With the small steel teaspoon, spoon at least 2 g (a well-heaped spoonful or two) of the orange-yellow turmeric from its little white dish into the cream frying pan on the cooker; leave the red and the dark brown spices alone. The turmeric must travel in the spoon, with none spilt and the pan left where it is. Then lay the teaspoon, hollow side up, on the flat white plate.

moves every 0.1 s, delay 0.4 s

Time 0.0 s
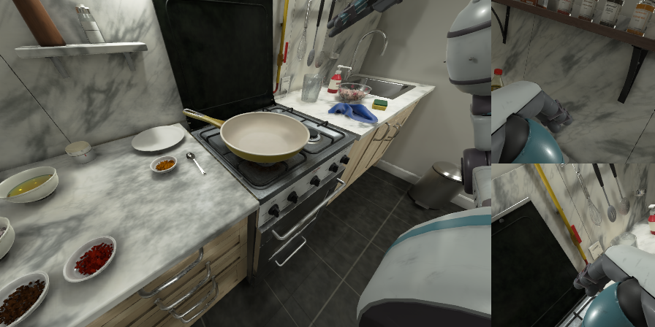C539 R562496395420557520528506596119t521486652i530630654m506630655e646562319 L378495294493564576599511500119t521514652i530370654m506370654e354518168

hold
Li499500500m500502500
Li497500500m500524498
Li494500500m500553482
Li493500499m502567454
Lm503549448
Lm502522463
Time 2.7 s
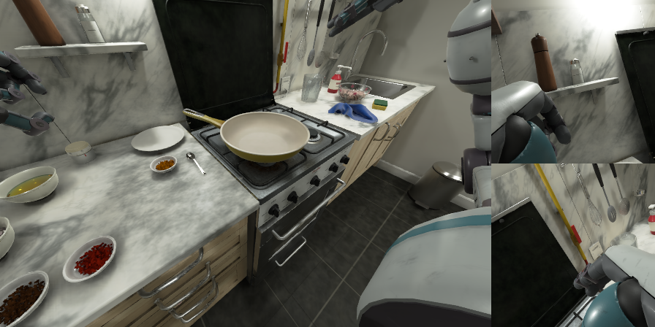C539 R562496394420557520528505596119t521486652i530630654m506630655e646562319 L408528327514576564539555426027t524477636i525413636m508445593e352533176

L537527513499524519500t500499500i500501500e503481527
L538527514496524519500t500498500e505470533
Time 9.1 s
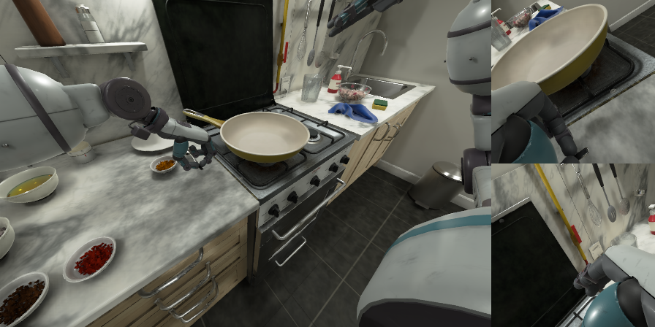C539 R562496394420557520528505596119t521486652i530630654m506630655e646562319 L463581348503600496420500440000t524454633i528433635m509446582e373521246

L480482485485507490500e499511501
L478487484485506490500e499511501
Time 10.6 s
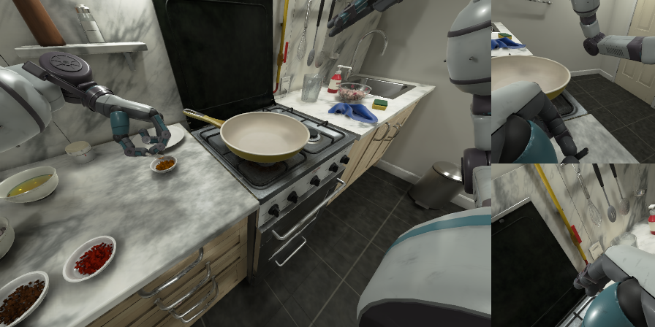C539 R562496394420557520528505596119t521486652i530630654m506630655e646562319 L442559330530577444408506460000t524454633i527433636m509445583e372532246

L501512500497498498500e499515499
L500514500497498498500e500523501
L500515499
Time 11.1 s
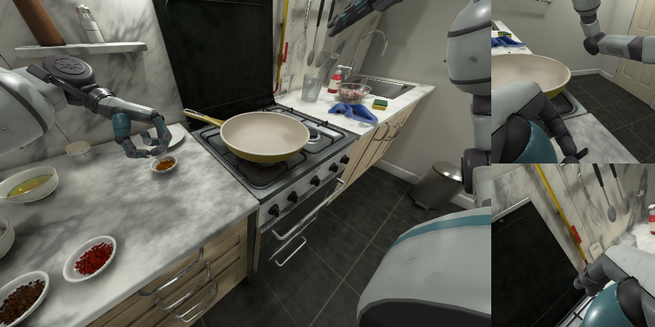C539 R562496394420557520528505596119t521486652i530630654m506630655e646562319 L443561330531576443409506460000t524454633i527433636m509445583e372533247

L501513500504500501500
L500512500507500503500
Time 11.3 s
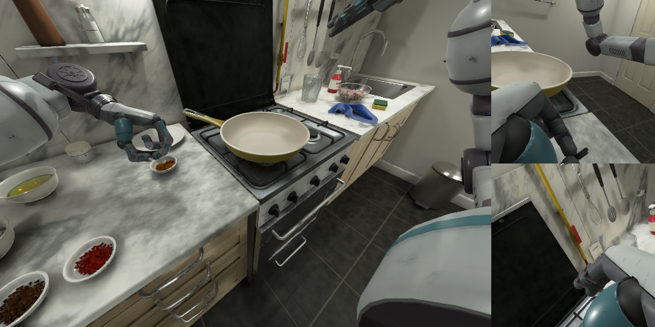C539 R562496394420557520528505596119t521486652i530630654m506630655e646562319 L443564330533574441409507458000t524454633i527433636m509445583e372538247

L500511500509500504500t501498499i501504497
L500509501511499504500
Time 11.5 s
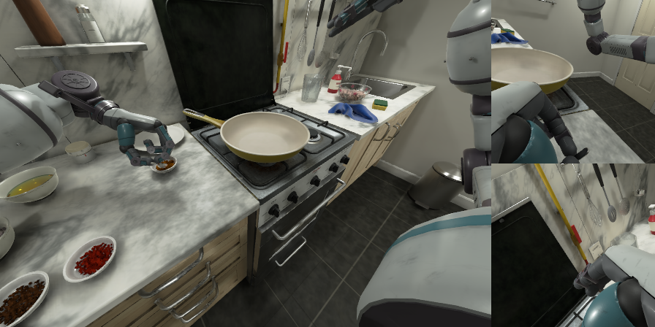C539 R562496394420557520528505596119t521486652i530630654m506630655e647562319 L443567330533574441410507458000t524454633i527433636m509445583e372541246

L500509501512500503500e493498489
L499509502512500504500
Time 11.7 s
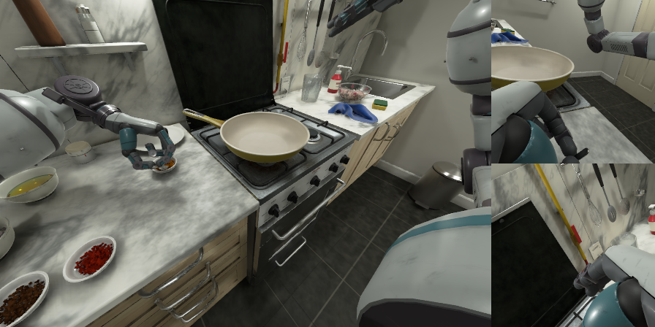C539 R562496394420557520528506596119t521486652i530630654m506630655e646562319 L443570330533575443410507458000t524454633i527433636m509445583e371542246

L499509502512500504500
L499509501513500505500
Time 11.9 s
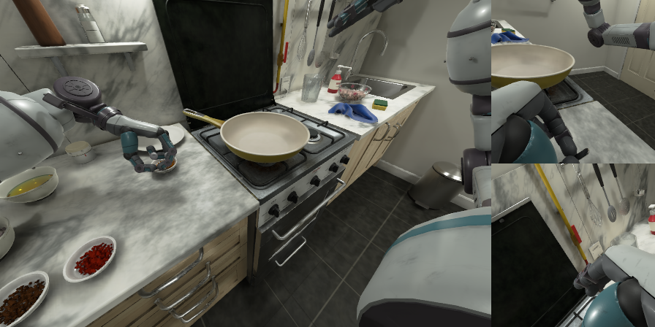C539 R562496394420557520528506596119t521486652i530630654m506630655e646562319 L443572330530580448409507458000t524454633i527433636m509445583e371543244

L499510500515500505500
L500511499517500505500e490500482
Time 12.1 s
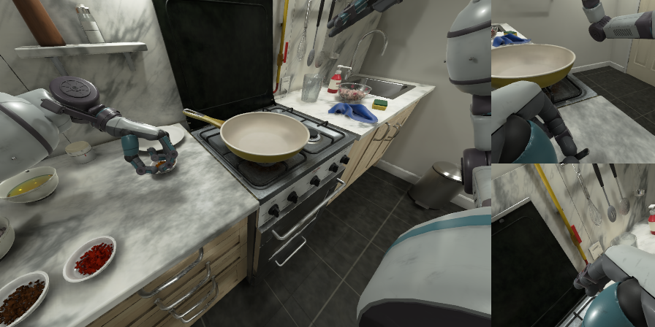C539 R562496394420557520528506596119t521486652i530630654m506630655e646562319 L443574331528585455409508459000t524454633i528433635m509445583e369542242

L500512499518500506500
L501511499518500506500
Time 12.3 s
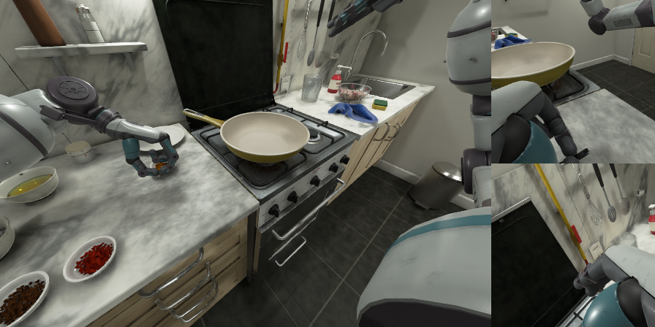C539 R562496394420557520528506596119t521486652i530630654m506630655e646562319 L442577332525589463409509460000t524454633i528433635m509445583e368542240

L501509499517500506500
L500508498517500506500
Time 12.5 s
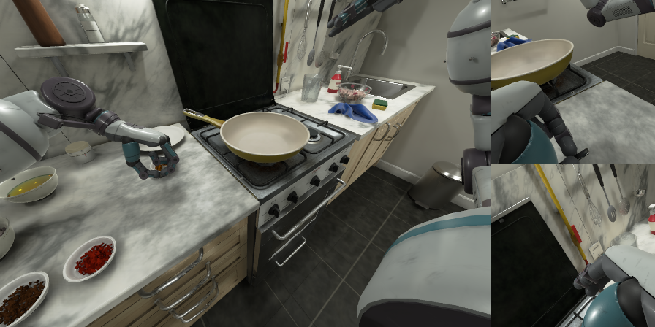C539 R562496394420557520528506596119t521486652i530630654m506630655e646562319 L442579332521594473408509461000t524454633i528433635m509445583e366543236

L501505498517500505500e491500478
L501502496516500505500
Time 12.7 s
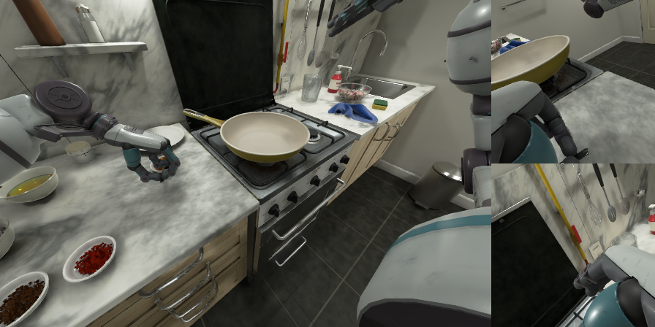C539 R562496394420557520528506596119t521486652i530630654m506630655e647562319 L442582332517597485408510462000t524454633i528433635m509445583e364542232

L502498495514500504500
L502497495510500503500
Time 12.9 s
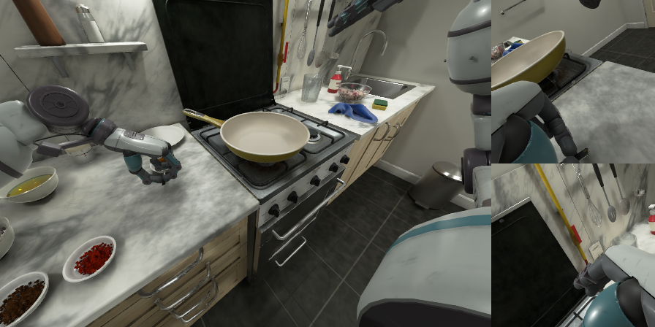C539 R562496394420557520528506596119t521486652i530630654m506630655e646562319 L442584333512599498407510463000t524454633i528433635m509445583e362543228

L501496496506500502500
L501497498503500501500
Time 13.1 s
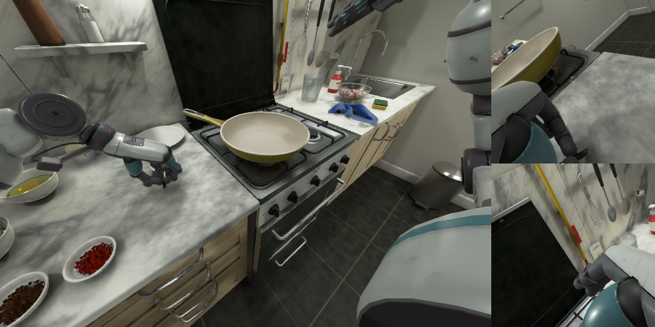C539 R562496394420557520528506596119t521486652i530630654m506630655e646562319 L442585333508599510407511465000t524454633i528433635m509445583e360544223

hold
L500500500
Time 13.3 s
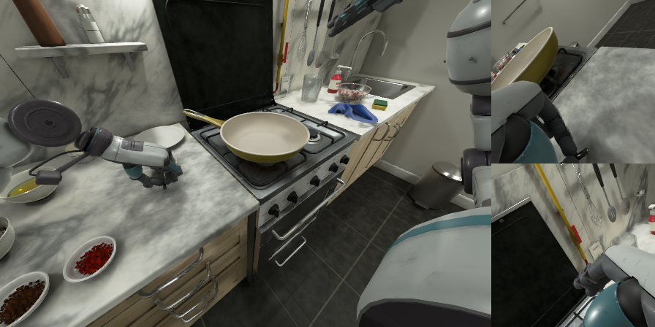C539 R562496394420557520528505596119t521486652i530630654m506630655e646562319 L442585333504598521407511466000t524454633i528433635m509445583e359544219

hold
hold
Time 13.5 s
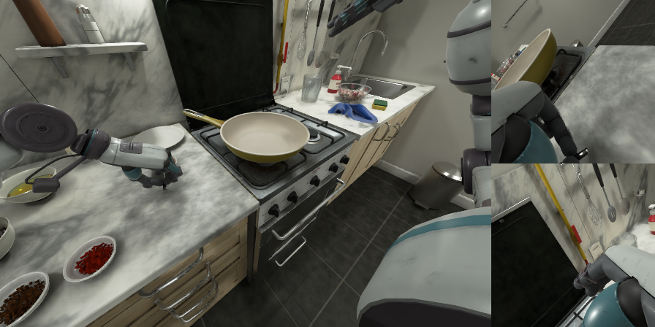C539 R562496394420557520528505596119t521486652i530630654m506630655e646562319 L442584332502597525406511467000t524454633i528433635m509445583e358543217

L502496501
L505491502500499500500
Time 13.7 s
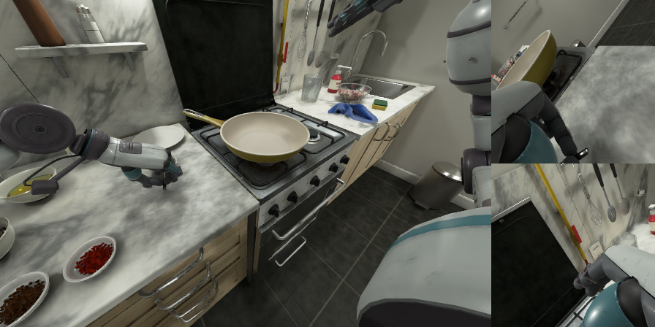C539 R562496394420557520528505596119t521486652i530630654m506630655e646562319 L442584332502596527406511467000t524454633i528433635m509445583e358543217

L510482504500498500500
L515474505500498500500e504481512
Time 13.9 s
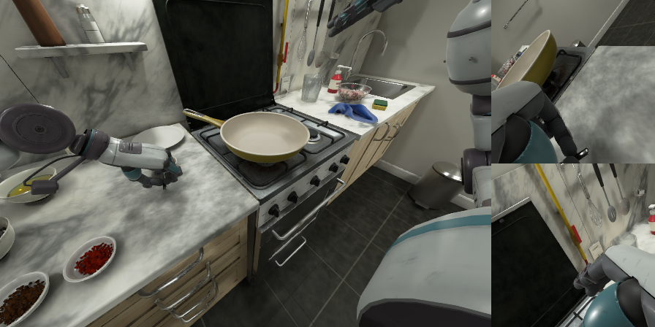C539 R562496394420557520528505596119t521486652i530630654m506630655e646562319 L442584332502596526406511467000t524454633i528433635m509445583e358543217

L521469507499498500500e506476517
L525467509499497500500e508476520
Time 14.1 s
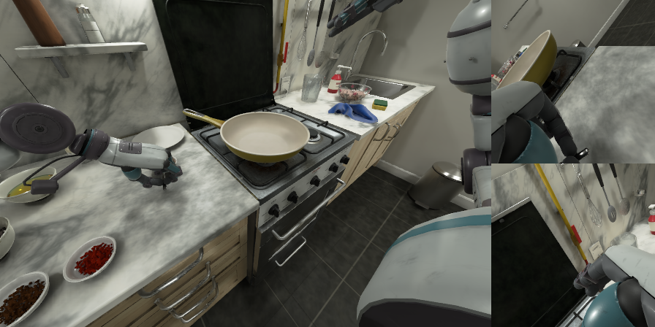C539 R562496394420557520528505596119t521486652i530630654m506630655e647562319 L443583332502596526406511467000t524454633i528433635m509445583e358543217

L529470510500496500500e510477522
L531474512500496499500e512478524
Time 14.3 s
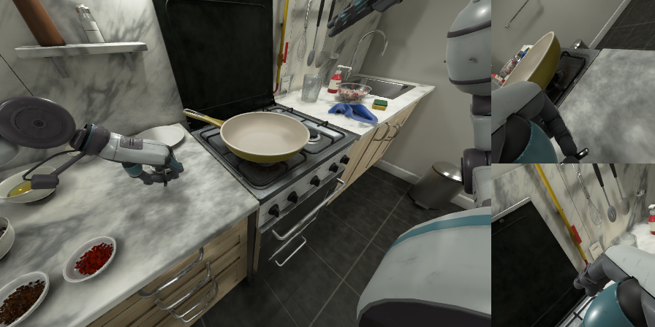C539 R562496394420557520528505596119t521486652i530630654m506630655e647562319 L444580333502596526407511465000t524454633i528433635m509445583e358541218

L535481513499496499500
L538486514499495499500
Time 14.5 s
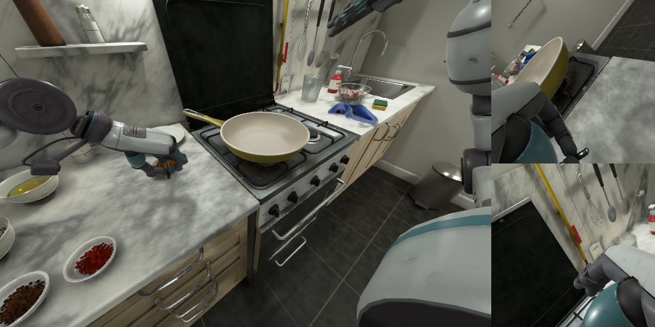C539 R562496394420557520528505596119t521486652i530630654m506630655e647562319 L449573334501597526407511464000t524454633i528433635m509445583e360536222

L542491515499495499500e520483532
L545495516499495499500e523483534
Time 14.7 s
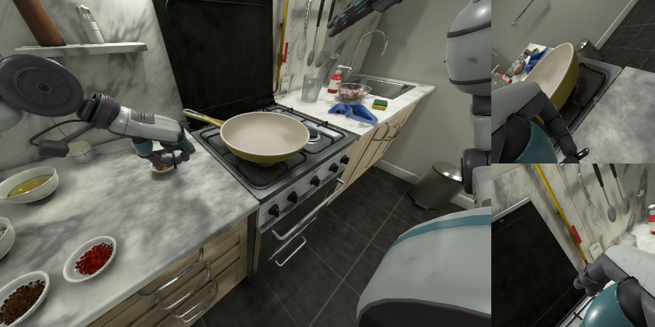C539 R562496395420557520528505596119t521486652i530630654m506630655e646562319 L455566336501597525409511461000t524454633i528433635m509445583e362531227

L547498517500495499500e526484535
L549501517500495499500e528485535
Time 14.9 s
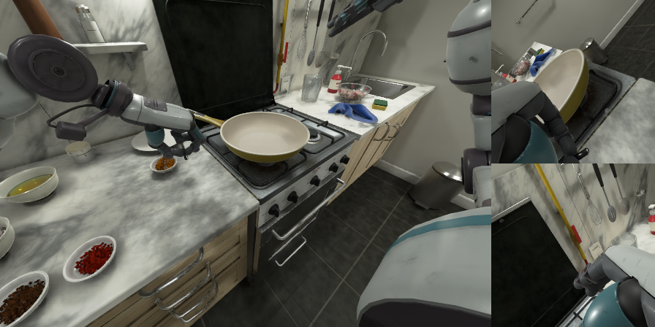C539 R562496394420557520528505596119t521486652i530630654m506630655e647562319 L462562339501597524410511458000t524454633i528433635m509445583e365527233

L549502518500495499500e531484535
L549502518499495499500
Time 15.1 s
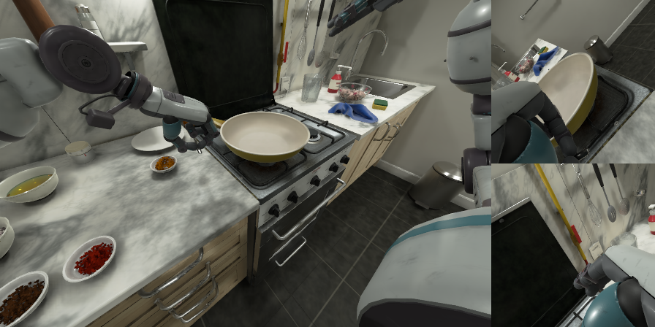C539 R562496394420557520528505596119t521486652i530630654m506630655e647562319 L471560342500597523412511455000t524454633i528433635m509445583e369523240

L548500518499495499500
L546501517498495498500e535492532
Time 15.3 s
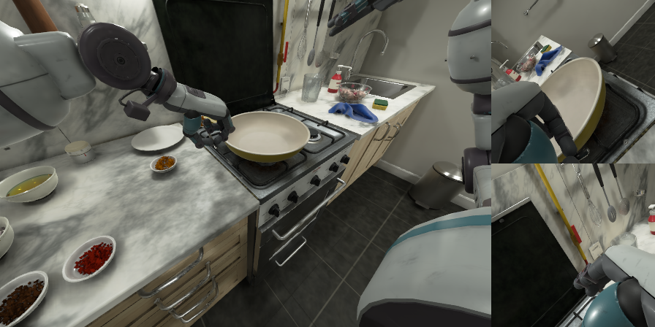C539 R562496394420557520528505596119t521486652i530630654m506630655e646562319 L481559346500597522413511451000t524454633i528433635m509445583e374519247

L541499516496495497500e532493527
L535497513493495495500e529499524
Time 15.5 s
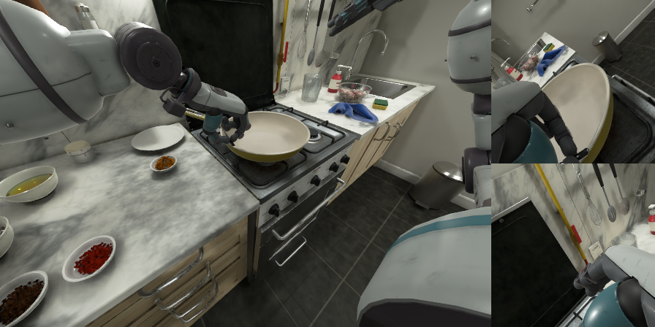C539 R562496394420557520528506596119t521486652i530630654m506630655e647562319 L492559350500598521415511448000t524454633i528433635m509445583e381516255

L527495511489496493500e522508520
L519492510486496490500e517513516
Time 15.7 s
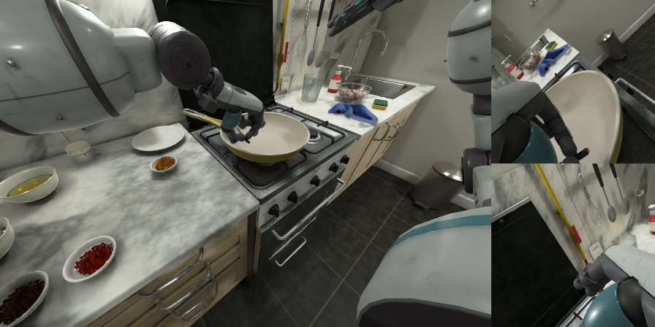C539 R562496394420557520528505596119t521486652i530630654m506630655e646562319 L502560354500598520417511445000t524454633i528433635m509445583e388514263

L511491509483496488500e512519513
L506490508481497487500e510524512
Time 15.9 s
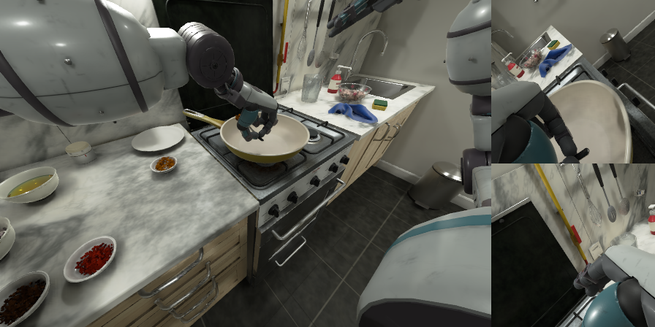C539 R562496395420557520528505596119t521486652i530630654m506630655e646562319 L511560357501599516420510441000t524454633i528433635m509445583e396512269

L503490508480497486500e509526511
L502491510479497486500e511523511
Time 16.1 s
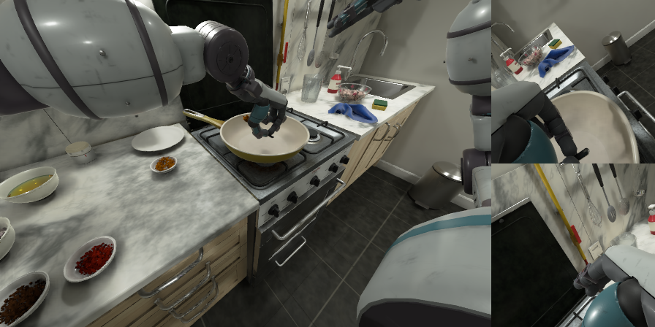C539 R562496395420557520528505596119t521486652i530630654m506630655e646562319 L517559359505600508422509438000t524454633i528433635m509445583e401513274

L501491511479497487500e513513510
L500493512479497487500e513503508
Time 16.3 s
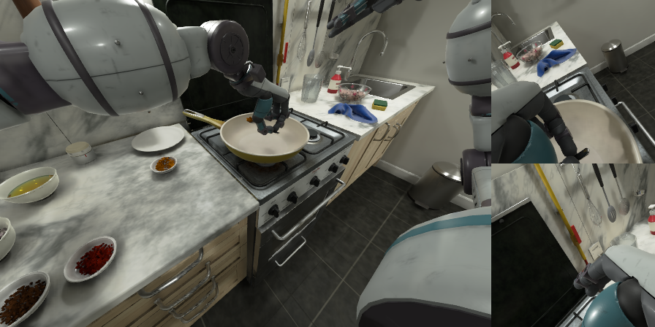C539 R562497395420557520528505596119t521486652i530630654m506630655e646563319 L520558361514599496425508434000t524454633i528433635m509445583e404517277

L498493513479496487500e512503507
L497494515479496486500e514514510
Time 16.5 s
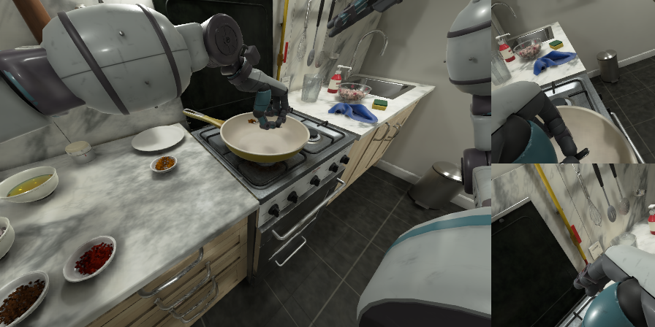C539 R562496394420557520528506596119t521486652i530630654m506630655e646562319 L522555362524595482427506432000t524454633i528433635m509445583e406522279

L495497517479496486500e515524511
L493497518479497486500e517526511
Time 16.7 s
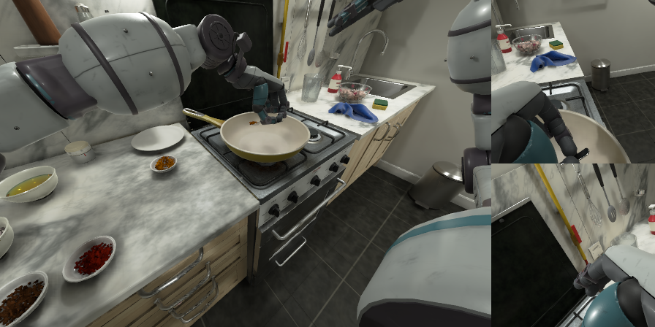C539 R562496394420557520528506596119t521486652i530630654m506630655e647562319 L522552363534589468429502430000t524454633i528433635m509445583e409525281

L489497518479497487500
L488497518479497487500
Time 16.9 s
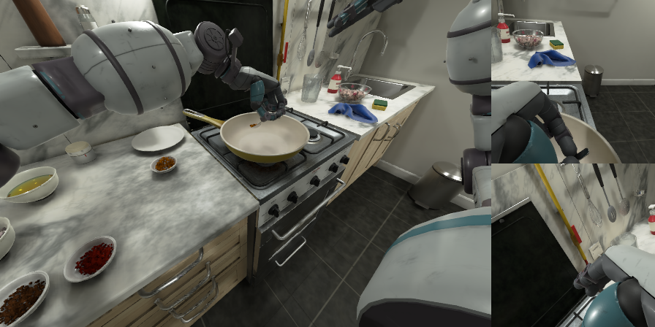C539 R562496395420557520528505596119t521486652i530630654m506630655e646562319 L522551366543579456431498428000t524454633i528433635m509445583e411526283

L485498519479497487500
L484499520479497487500
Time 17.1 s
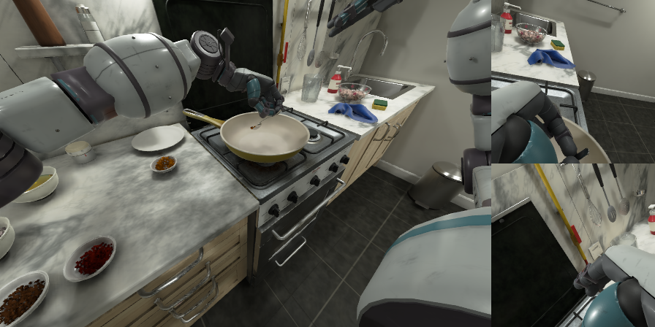C539 R562496394420557520528505596119t521486652i530630654m506630655e646562319 L522549369553566446432494427000t524454633i528433635m509445583e415531285

L486501517483497489500e516516506
L490501511488498492500e511510504
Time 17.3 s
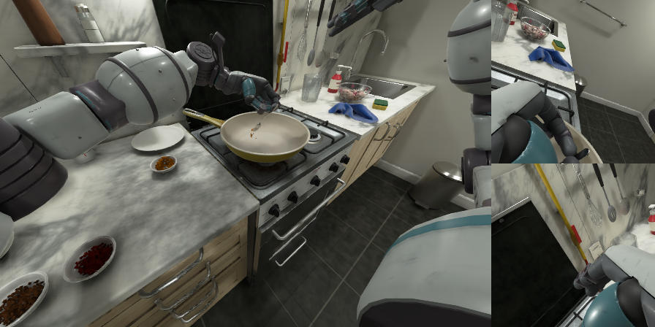C539 R562496394420557520528506596119t521486652i530630654m506630655e647562319 L520547372560551438433489426000t524454633i528433635m509445583e418536287

L495500505493499496500
hold
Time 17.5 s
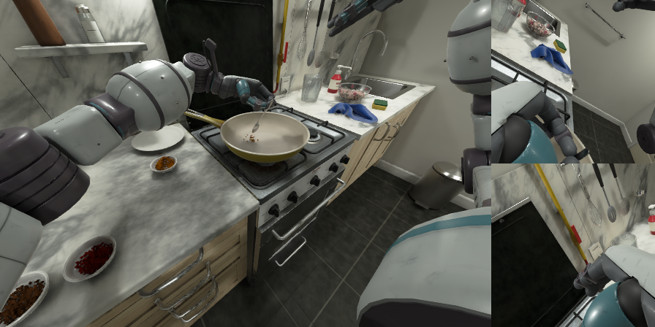C539 R562496394420557520528505596119t521486652i530630654m506630655e646562319 L517546376565535433433485427000t524454633i528433635m509445583e422541290

hold
hold
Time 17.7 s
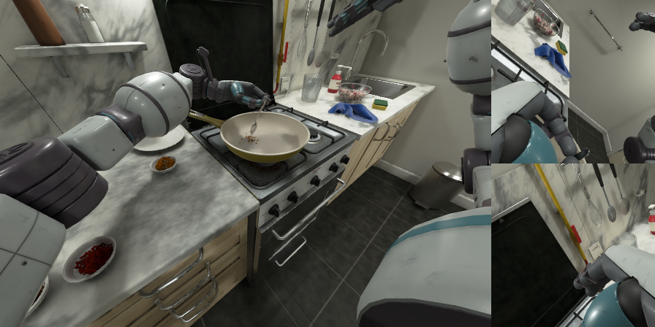C539 R562496394420557520528506596119t521486652i530630654m506630655e647562319 L514546380569520431433481428000t524454633i528433635m509445583e426545291

hold
hold
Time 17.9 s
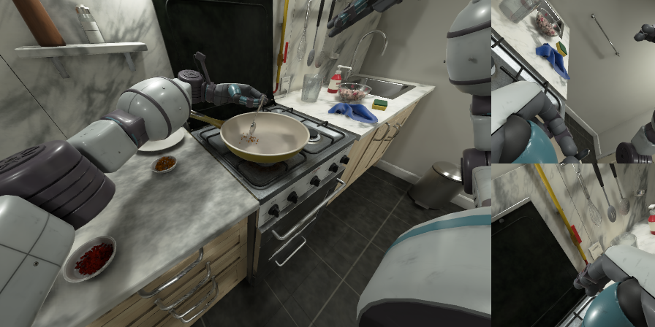C539 R562496395420557520528505596119t521486652i530630654m506630655e646562319 L512546381571513430433479428000t524454633i528433635m509445583e428547291

hold
L497492496503499503500
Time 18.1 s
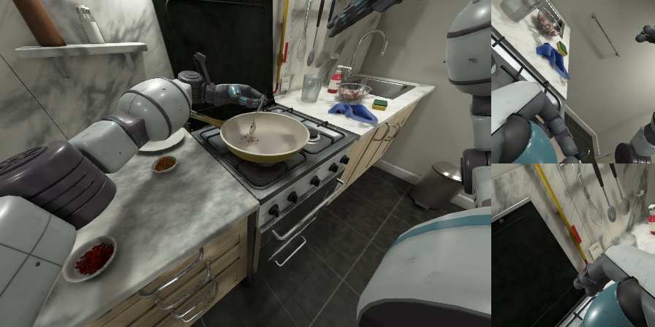C539 R562496395420557520528505596119t521486652i530630654m506630655e646562319 L512546381571513430433479429000t524454633i528433635m509445583e428547291

L493484491506497507500
L484478485509495511500
